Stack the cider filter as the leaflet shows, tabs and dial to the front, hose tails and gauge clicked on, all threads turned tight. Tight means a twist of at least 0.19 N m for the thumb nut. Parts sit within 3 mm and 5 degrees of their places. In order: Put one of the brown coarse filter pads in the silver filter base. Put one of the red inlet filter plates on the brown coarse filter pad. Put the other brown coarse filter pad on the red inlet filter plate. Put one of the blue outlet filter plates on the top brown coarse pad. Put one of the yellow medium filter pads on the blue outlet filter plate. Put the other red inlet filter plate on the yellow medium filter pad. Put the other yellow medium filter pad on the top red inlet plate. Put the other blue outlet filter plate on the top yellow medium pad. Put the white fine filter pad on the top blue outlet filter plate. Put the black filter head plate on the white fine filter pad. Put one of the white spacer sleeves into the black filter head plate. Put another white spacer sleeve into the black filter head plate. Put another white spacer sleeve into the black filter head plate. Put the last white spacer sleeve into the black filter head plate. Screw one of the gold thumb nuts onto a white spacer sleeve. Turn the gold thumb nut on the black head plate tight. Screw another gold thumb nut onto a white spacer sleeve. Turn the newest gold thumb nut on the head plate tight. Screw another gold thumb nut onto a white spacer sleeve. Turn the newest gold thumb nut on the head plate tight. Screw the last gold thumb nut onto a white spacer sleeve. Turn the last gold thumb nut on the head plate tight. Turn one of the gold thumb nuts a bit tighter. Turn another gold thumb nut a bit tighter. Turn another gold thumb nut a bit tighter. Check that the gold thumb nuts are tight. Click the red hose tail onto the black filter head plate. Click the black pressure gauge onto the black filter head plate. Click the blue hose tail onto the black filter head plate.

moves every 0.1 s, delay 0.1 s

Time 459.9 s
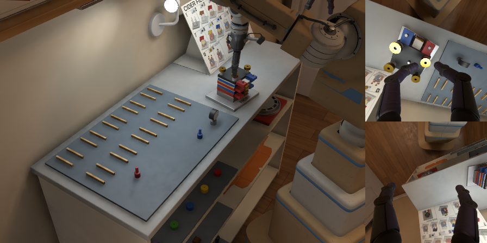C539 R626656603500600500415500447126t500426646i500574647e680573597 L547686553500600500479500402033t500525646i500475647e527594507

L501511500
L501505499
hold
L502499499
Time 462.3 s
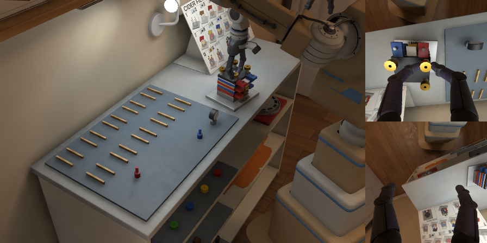C539 R626656603500600500415500447126t500426646i500574647e680573597 L547690553500600500429500429017t500516645i500483646e528596509

L501497499500551500500
L501498499500550501500e506492503
L501498499500548501500e503498503
L501497499500531500500
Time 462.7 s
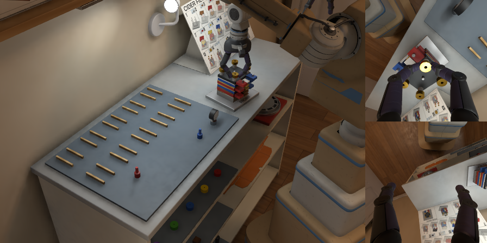C539 R626656603500600500415500447126t500426646i500574647e680573597 L547690553500600500400500498017t500516645i500483646e529593509

hold
hold
hold
L501498499500523501500
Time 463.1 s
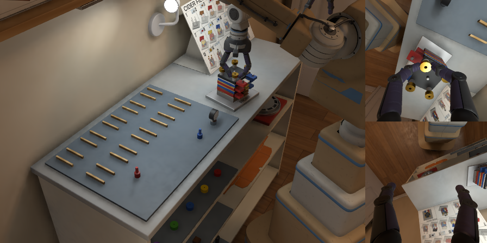C539 R626656603500600500415500447126t500426646i500574647e680573597 L547690553500600500401500515017t500516645i500483646e529593509

L501498499500542501500
L501497499500531500500
hold
hold
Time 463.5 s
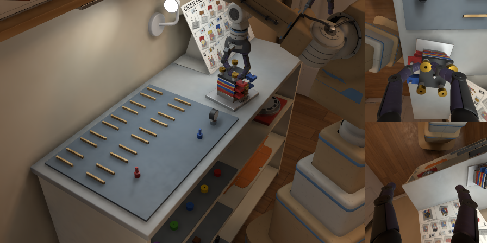C539 R626656603500600500415500447126t500426646i500574647e680573597 L547690553500600500416500554017t500516645i500483646e529592509

hold
L501498499500523500500e499504501
L501498498500542500500
L501497498500531501500
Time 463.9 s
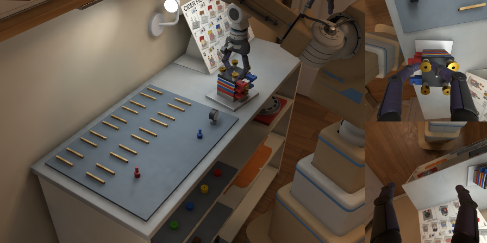C539 R626656603500600500415500447126t500426646i500574647e680573597 L547690553500600500430500571017t500516645i500483646e529593509

L501497499500511501500
hold
hold
L501498498500522500500
